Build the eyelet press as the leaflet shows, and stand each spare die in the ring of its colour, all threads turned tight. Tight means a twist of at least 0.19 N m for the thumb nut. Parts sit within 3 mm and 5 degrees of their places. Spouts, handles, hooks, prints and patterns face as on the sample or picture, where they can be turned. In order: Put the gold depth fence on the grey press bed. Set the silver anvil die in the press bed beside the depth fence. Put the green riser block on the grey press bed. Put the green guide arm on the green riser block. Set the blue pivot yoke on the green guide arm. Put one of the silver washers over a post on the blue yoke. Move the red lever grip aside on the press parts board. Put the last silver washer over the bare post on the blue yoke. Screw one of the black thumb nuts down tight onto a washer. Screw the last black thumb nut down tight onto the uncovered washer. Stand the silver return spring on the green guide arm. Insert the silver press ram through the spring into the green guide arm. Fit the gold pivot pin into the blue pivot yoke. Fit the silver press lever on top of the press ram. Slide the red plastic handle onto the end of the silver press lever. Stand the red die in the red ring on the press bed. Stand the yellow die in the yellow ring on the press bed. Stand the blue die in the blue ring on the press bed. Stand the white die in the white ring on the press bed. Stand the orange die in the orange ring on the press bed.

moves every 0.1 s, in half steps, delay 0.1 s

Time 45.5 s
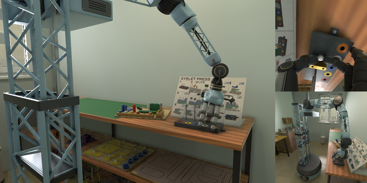C507 R595573506483598508460501408014t500479658i530597675m500516661r470595676e542409517

R500498500t500499500m500501500
Ri500499500
Rt500498500m500501500
Rt500498500m500502500
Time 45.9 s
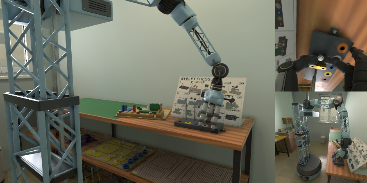C507 R595572506483598508460501408015t500478658i530598674m500517661r470595676e542409517

Rt500496500i500499501m500504500
Rt500496500i500505498m500506500r500510495
Rt500498500i500513493r500519489
Ri500522486m500502499r500520488
R500498500i500519487r500519488
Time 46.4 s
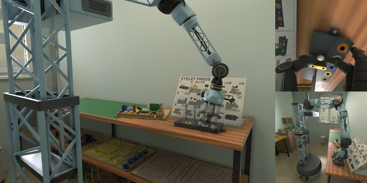C507 R595572506483598508460501408024t500475658i530603672m500522661r470603672e543409517

R500492500i500513490r500513491
R500480500i500507495r500508494
R500464500t500501500i500504497r500504497
R500452500
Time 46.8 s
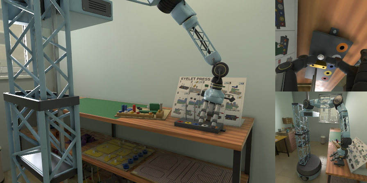C507 R595571506484598508460501408024t500475658i530622659m500522660r470623659e542407517

R500446500r500501499
R500450500
R500460500e493472511
R500476500
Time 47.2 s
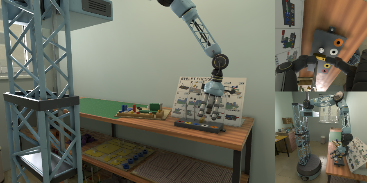C507 R595560506484598508460501408023t500475658i530624657m500522660r470623658e542397518

R498490500r500502498
R500498500
hold
R500500500
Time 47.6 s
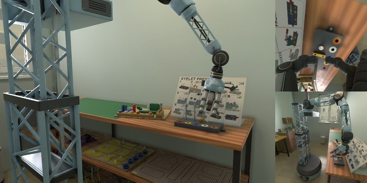C507 R595557506484598508460501408023t500475658i530624657m500522660r470623659e541395519

Rt500499501m500501501r500502498
Rt500489510i500494505m500511509r500496503
Rt500467520i500482513m500534519r500488509
Rt500449519i500477516m500554518r500479514
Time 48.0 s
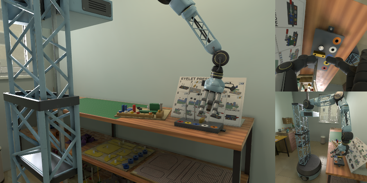C507 R595557506483598508460501408034t500470663i530621660m500528666r470619662e541395519

Rt500446509i500475515m500550509r500476513
Rt500459499i500481509r500484507
Rt500477496i500488505m500516497
Rt500490497m500509498r500498500
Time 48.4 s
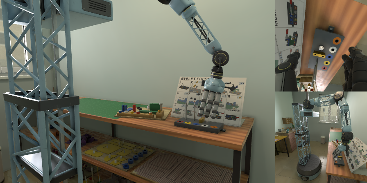C507 R595557506483598508460501408149t500411677i530592677m500584679r470591678e541395519

hold
R500496500
R498488502500496500500m500501500
R495476507500490500500t500503500i500497500m500497500r500497500
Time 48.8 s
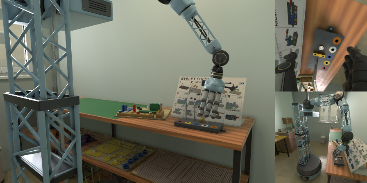C507 R595557506483598508460501408152t500408676i530591678m500590678r470591678e541395519

R490458517500478498500t500506500i500493500m500494500r500494500
R485442526498464498500t500509500i500491500m500491500r500491500
R478430534498452498500t500510500i500490500m500490500r500490500
R473426539498444498500t500510500i500490500m500490500r500490500
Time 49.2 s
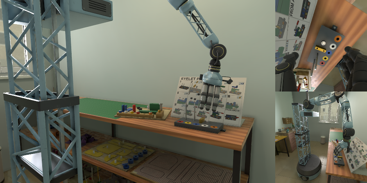C507 R592547510484599505479501402143t500415676i530582678m500582678r470582679e538387523

R473424541498442498500t500509500i500490500m500490500r500490500
R473426543498440498500t500507500i500489500m500490500r500490500
R471428545498440498500t500506500i500489500m500489500r500490500
R468434547498442498500t500506500i500489500m500489500r500490500
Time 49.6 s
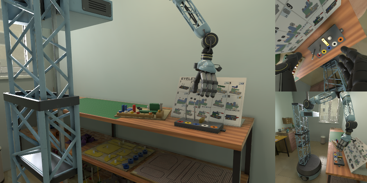C507 R586530520486599497528501404118t500426677i530567678m500568678r470568679e527368531

R466446552500442496500t500507500i500489500m500489500r500490500
R463462560500442496500t500508500i500489500m500489500r500489500
R456480565500442498500t500508499i500488500m500489499r500489499
R451492571500442498500t500509500i500488500m500489500r500489500
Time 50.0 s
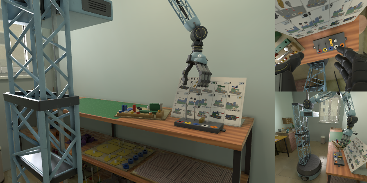C507 R579521530491599493561500421100t500433677i530556678m500556678r470557679e519359535

R451498575500442498500t500510500i500488500m500489500r500489500e456486535
R449500575500442498500t500510500i500488500m500488500r500489500e456488533
R449500575502442498500t500510500i500490500m500489500r500488500e461486526
R451500575504442498500t500510500i500495500m500495500r500495500
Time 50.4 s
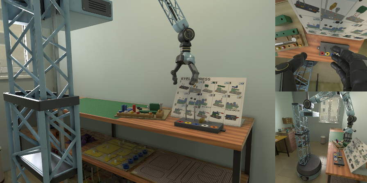C507 R568521548497600491591499458073t500444676i530540678m500541678r470542678e508354543

R449500573504442498500t500510500i500497500m500496500r500495500
R449500573502442498500t500511500i500498500r500497500
R447500574502442498500t500511500
R449500575504442498500t500502499i500497499m500497499r500497499
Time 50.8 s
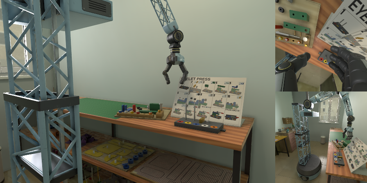C507 R558521561501600492600498495060t500454676i530538678m500538678r470538678e503352546

R449500573504442500500t500501500i500499500m500499500r500499500
R452504569504444500500t500503500
R454516567504442500500t500504499i500499500m500499500r500499500
R456530563504442500500t500501500i500501500m500501500r500501500
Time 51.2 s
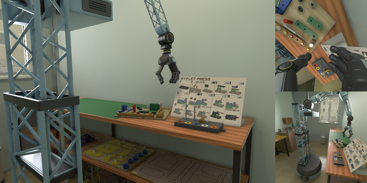C507 R548521576504600496593498537055t500458676i530536678m500537678r470537678e498351549

R461548554504442500500t500502500
R466560548504440502500i500501500m500501500r500501500
R467568544504440502500
R469572545504442502500
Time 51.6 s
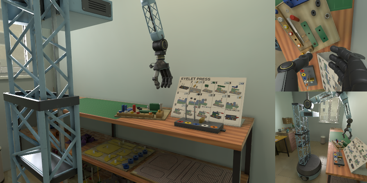C507 R539534589504600500564497577053t500460676i530537678m500537678r470537678e501361552

R469574543504442502500
R471572539504446502500
R476568531504456502500
R483558522504468500500
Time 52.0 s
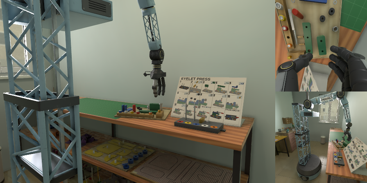C507 R533547597501600503534497594053t500461676i530537678m500537678r470537678e504372553

R491542511502482500500
R496526504502492500500
hold
R500504500
